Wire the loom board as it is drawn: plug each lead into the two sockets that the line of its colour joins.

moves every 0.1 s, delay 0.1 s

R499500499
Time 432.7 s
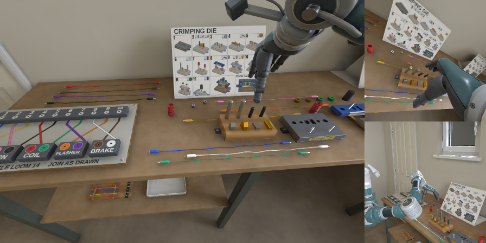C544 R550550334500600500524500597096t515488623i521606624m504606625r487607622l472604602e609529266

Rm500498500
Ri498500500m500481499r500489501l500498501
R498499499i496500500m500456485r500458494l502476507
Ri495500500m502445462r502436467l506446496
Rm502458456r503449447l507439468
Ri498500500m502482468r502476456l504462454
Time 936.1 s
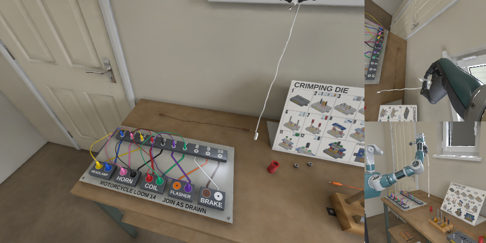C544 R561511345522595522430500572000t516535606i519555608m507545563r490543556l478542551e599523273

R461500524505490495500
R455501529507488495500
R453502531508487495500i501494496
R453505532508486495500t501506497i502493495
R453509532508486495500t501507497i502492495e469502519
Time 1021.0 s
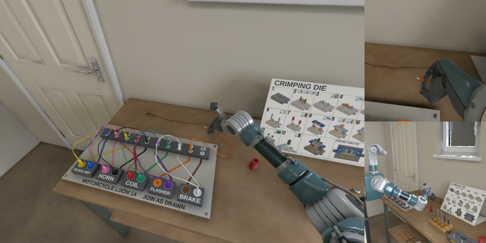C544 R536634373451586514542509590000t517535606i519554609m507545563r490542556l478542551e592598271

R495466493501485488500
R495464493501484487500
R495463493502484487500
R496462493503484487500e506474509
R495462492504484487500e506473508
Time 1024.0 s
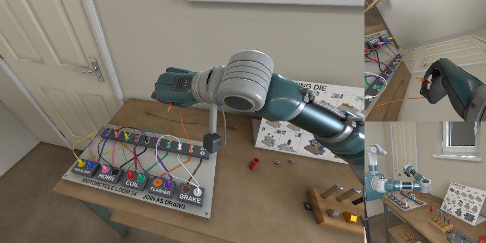C544 R495563331486575564404475509000t517535606i519554609m507545563r490542556l478542551e599561282

R486512484508481498500
R488514486508481499500i502493496r500501499
R489516487507481499500l500500499
R491518488507481499500i501494496
R492520488508482499500
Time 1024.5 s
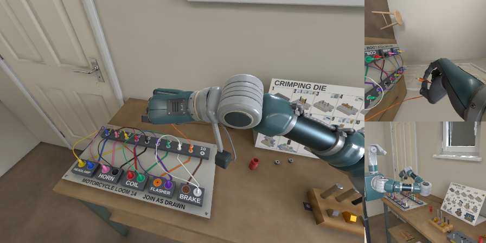C544 R488570323466567566406478474000t518535606i520554609m507545563r490543556l478542551e601566279

R493522488508482499500
R493523489508481499500
R494525490507481499500
R495526490507481499500
R495526490508481500500
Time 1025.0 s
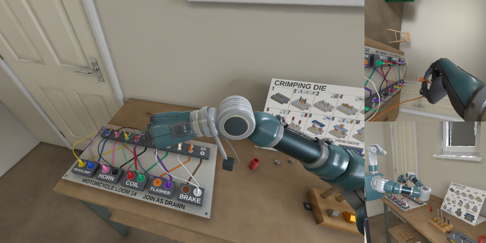C544 R485582317446560559420485442000t518535606i519554609m507545563r490543556l478542551e601576276

R495526491508481500500
R495527491508481500500
R495527491508481500500
R495526492507481501500e488519499
R495526493507481501500e488516500
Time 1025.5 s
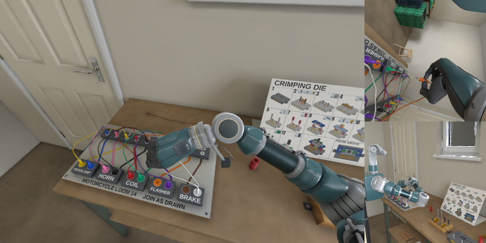C544 R482595312427552545444494417000t518535606i519554609m507545563r490543556l478542551e597589274

R496527493507481501500e487515501
R497532494506485501500e488517498
R497541496e492519492
R497542497501498500500e495518490
R498533498
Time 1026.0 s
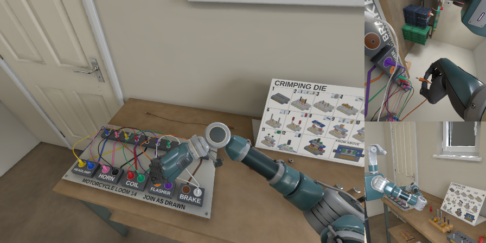C544 R480612309417547530466500406000t518535606i519554609m507545563r490543556l478542551e591598272

R499521500
R499512500
R499507500
R499506499
R499505499
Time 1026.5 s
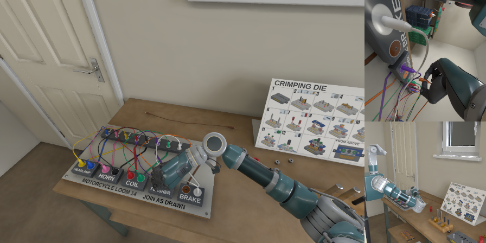C544 R480621309417547530466500406000t518535606i519554609m507545563r490543556l478542551e590603270

hold
hold
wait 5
R498507500499500500500
R498514500498500501500
R498516500
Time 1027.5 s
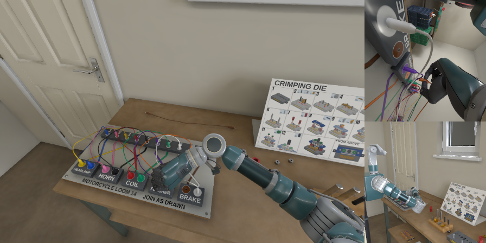C544 R480622309417547530466500406000t518535606i519554609m507545563r490543556l478542551e590604269

R498512500
R499508499
R499506499
R500506499
R499505499
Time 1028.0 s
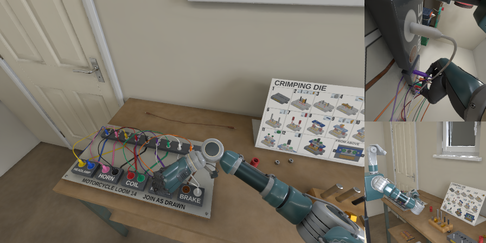C544 R480628309416546529466498406000t518535606i519554609m507545563r490543556l478542551e588607267

R499504499
Rt501508497i501493496
Rt501509496i501491495
Rt502510495i502490494
Rt502511494i503489493
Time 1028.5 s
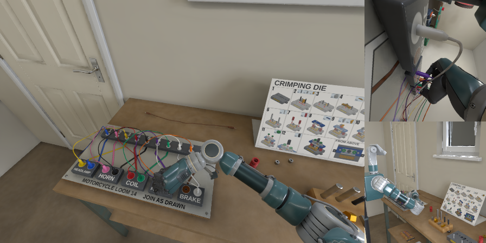C544 R480630309416546529466498406000t517535607i519554609m507545563r490543556l478542551e588607267

Rt502512494i503488493
Rt502516491i503485490l501500501
R500501499t504524484i506478482m500500501r500500501
Rt505529478i507474476
R500502499m500501500
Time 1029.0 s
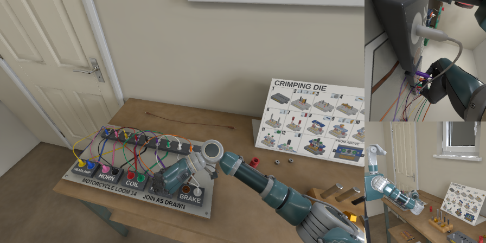C544 R480630309416546529466498406000t517535607i519554609m507544563r490543556l478542551e588607267

R499504499499500500500i507473475r500500499
R500506500t505529477
R500508500498500500500l500500499
R500510500e500501499
R500511500498500500500e500501499
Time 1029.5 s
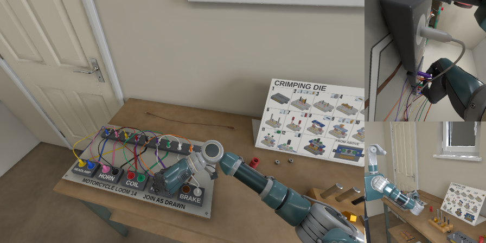C544 R480631309416546529466496406000t516537606i518556609m507545563r490543556l478542551e588608267

R501509500
R501510500
hold
R500509499
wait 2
R499504498501500499500
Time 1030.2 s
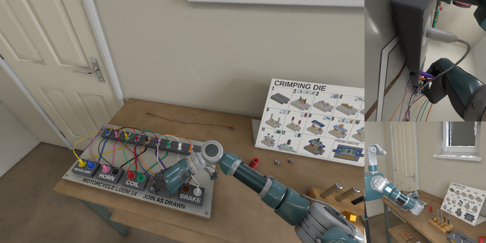C544 R480632310416546528466495406000t515538605i518556610m506546563r490543556l478542551e587608268

R499501497502500499500
R499499497
hold
R499499498501500500500
hold
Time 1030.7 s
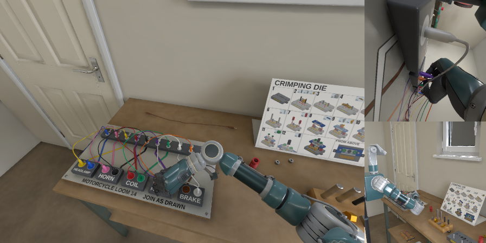C544 R480631309416547529466497406000t515538606i518556610m506546563r490543556l478542551e588607267

hold
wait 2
Rt506525482i507473477m500499500r500500501l500500501
Rt504513492i503486488m500498504r500499504l501499503
Rt502497500i500503497m500500506r500498509l501498507
Rt502491500i499510498m500498508r500499506l500498504
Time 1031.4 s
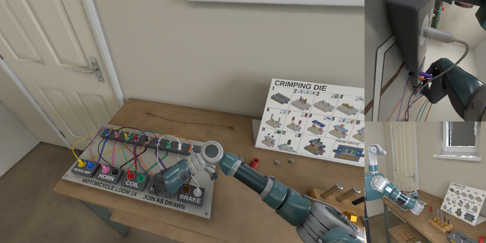C544 R480631309416547529466497406000t516537606i519556609m506544565r490542558l478541553e588607267

Rt501490501i498511499m500499509l500499505
Rt501491501r500500502l501499503
Rt500497500i499502500m500501506
Ri500499500
Rt500501500r500499501l500500501
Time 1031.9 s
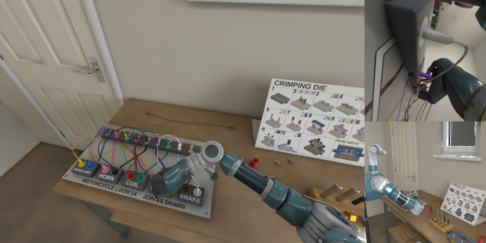C544 R480631309416547529466497406012t518527606i517567608m506543576r490541565l479539559e588607267

Rm499501501r500499501
R503497497
R511492495
R517485494500501499500
R518480497498504499500m500500499
R514475502496508498500m500500498
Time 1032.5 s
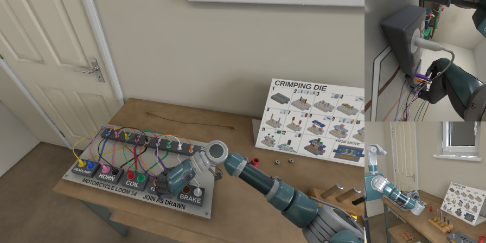C544 R485628307417547530465497406012t518528606i518566608m506544577r490540566l479539560e592606265

R508472508493513496500e515481503
R504469513492516495500m500499498
R502468515491517495500
R503469517490517495500
R504471518490517496500
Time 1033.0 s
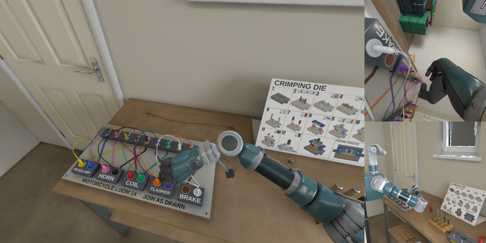C544 R490614313429557541445490417011t518528606i518565608m506544575r490540566l479539560e599597266

R504476519490517497500
R504481519490517497500
R504486518489517498500
R504490515489517499500e506482504
R504493514489517499500e505483504
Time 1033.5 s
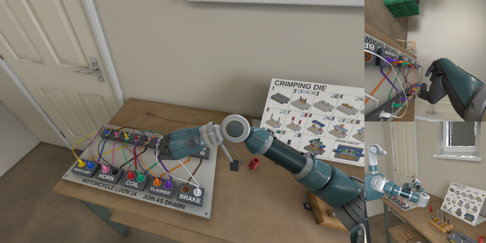C544 R493604323446569549422481440011t518528606i517565608m506543574r490540566l479539560e601587271

R504494514490517499500
R503496515489517500500
R503497516489518500500
R504498517489517500500
R505498518490517501500
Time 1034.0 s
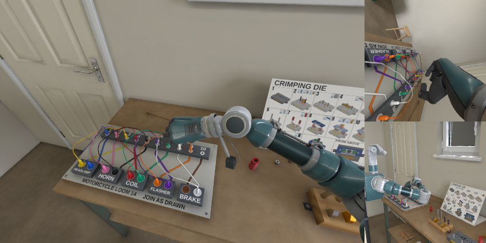C544 R496602331462579548408473471011t518528606i517565608m506543574r490540566l479539560e603579273

R505499519490517502500
R505500518490518502500
R505500519490518502500
R505500519490517502500
R505500519490517503500
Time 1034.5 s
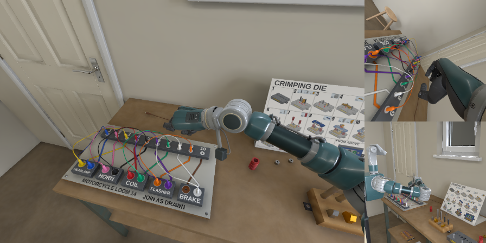C544 R500602341474587543405469506011t518528606i517565608m506543574r490540566l479539560e602575275

R506500519490518503500
R506499519490518503500
R506499519491517503500
R506500519491517504500
R506500519491518504500
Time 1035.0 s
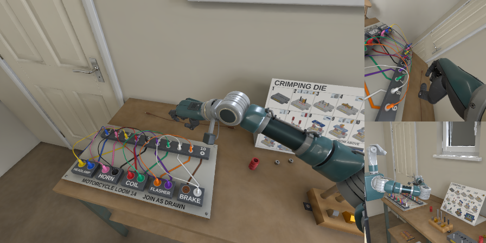C544 R504602351481592534414468540011t518528606i517565608m506543574r490540566l479539560e600574278

R506500519491518505500
R506499519491517505500e493499506
R506500519491517505500e492498507
R506500519491517505500e492498507
R506501519491517506500
